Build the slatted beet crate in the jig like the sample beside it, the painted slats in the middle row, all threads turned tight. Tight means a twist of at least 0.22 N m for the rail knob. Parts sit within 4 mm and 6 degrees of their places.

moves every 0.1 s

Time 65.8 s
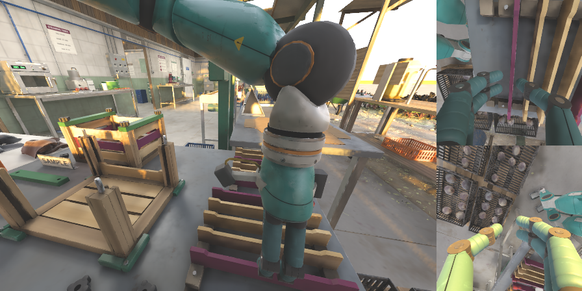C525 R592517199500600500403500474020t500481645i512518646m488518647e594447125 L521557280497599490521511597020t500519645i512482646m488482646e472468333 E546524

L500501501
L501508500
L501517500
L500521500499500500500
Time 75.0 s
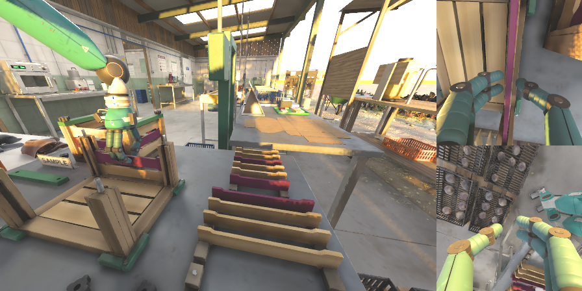C525 R592516199500600500403500474020t500481645i512518646m488518647e593447125 L434554347497599490520511597018t500519646i512483647m488483646e395447313 E546524

L500484500
L501467499t500501500i500499500m500498501
L507456494e485495481
L516454489e487498484
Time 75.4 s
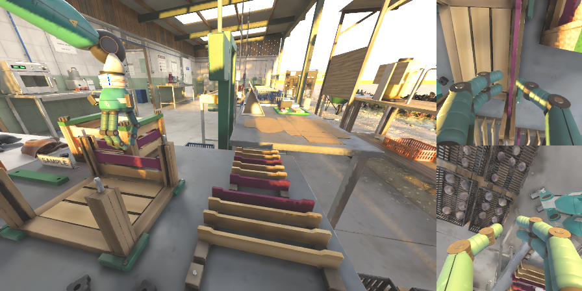C525 R592516199500600500403500474020t500481645i512518646m488518647e594447125 L436539345498599490520510597020t500519646i512482647m488482647e390444308 E546524

L528461483
L537473477
L544487472
L547495471
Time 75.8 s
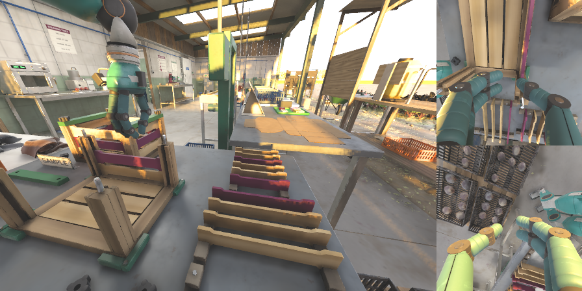C525 R592516199500600500403500474020t500481645i512518646m488518647e594447125 L453529335497599490520510597020t500519646i512482647m488482647e391444308 E546524

L548499471
L548500470
L548500470
L547500471
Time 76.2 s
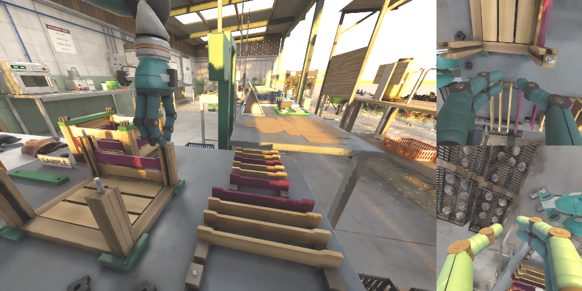C525 R592516199500600500403500474020t500481645i512518646m488518647e594447125 L474529321497599490520510597020t500519646i512482647m488482647e403446319 E546524

L547500471e543503528
L548500471e549501526
L548500471e554500522
L547503470499501500500
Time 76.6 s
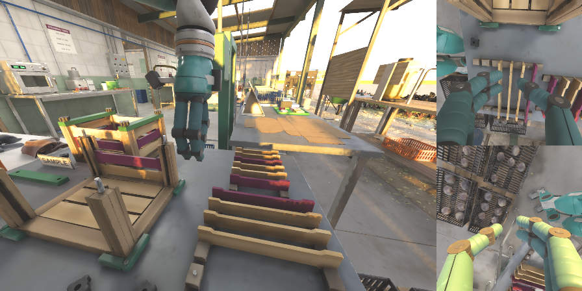C525 R592517199500600500403500474020t500481645i512518646m488518647e594447126 L495529308497599490520511597020t500519646i512482647m488482647e425448331 E546524

L548500471
L546507471
L545515473
L541525475
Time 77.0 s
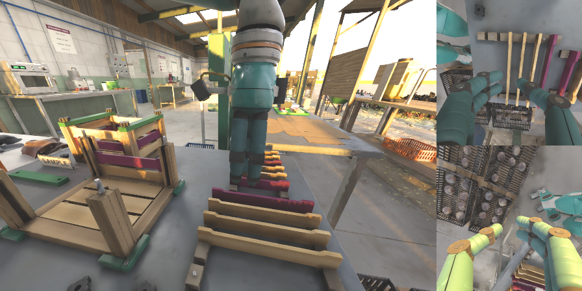C525 R592517199500600500403500474020t500481645i512518646m488518647e594447125 L515535295497599489521511597020t500519646i512482647m488482647e450452335 E546524

L531537481e546521500
L521546487e535525499
L512546493
L505539497
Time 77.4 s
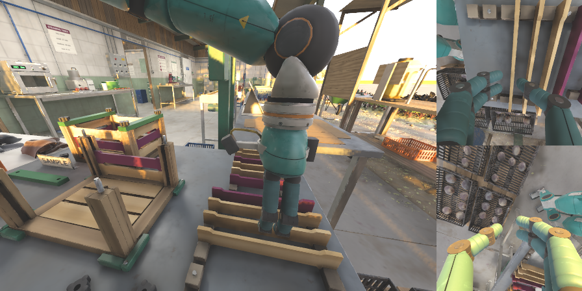C525 R592516199500600500403500474020t500481645i512518646m488518647e593447125 L523553290497599489521511597020t500519646i512482647m488482647e467462335 E546524

L501523499
L500507500
hold
hold
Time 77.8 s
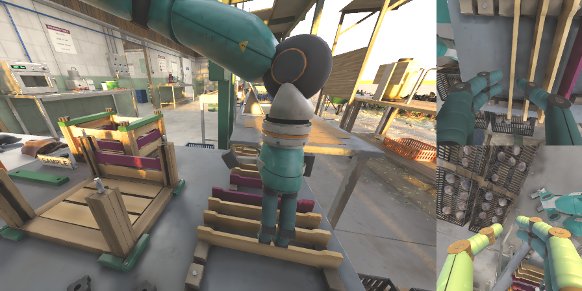C525 R592516199500600500403500474020t500481645i512518646m488518647e593447125 L523557290498599489521511597020t500519646i512482647m488482647e469466335 E546524

L499509501
L499517502
L499520501
L500519500t500495500i500505500m500505500
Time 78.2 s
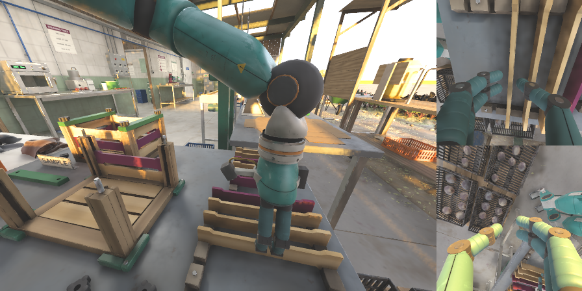C525 R592517199500600500403500474020t500481645i512518646m488518647e594447125 L523564290497599489521511597020t500519646i512482647m488482647e469470334 E546524

L500518500t500494500m500506500
L500515500t500494500i500505500m500506500
L500510500t500494500i500506500m500506500
Lt500494500i500505500m500506500
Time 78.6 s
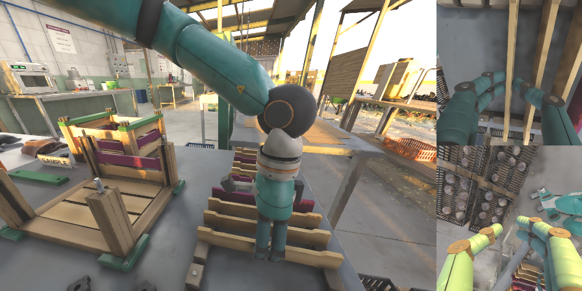C525 R592517199500600500403500474020t500481645i512518646m488518647e593447125 L523569290497599489521511597006t500512646i512489647m488489647e470474334 E546524

Lt500494500i500506500m500506500
Lt500493497i500505498m500506498
Lt500482490i500514493m500515493
Lt500472482i500522488m500523487
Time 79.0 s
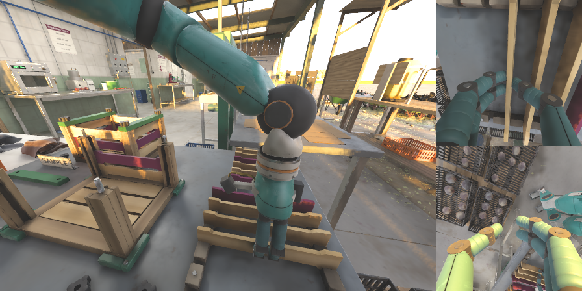C525 R592517199500600500403500474020t500481645i512518646m488518647e593447125 L523569290497599489521511597002t500510646i512490647m488491647e470474334 E546524

Lt500469479i500524486m500525485
Lt500469480i500525487m500526486
hold
hold
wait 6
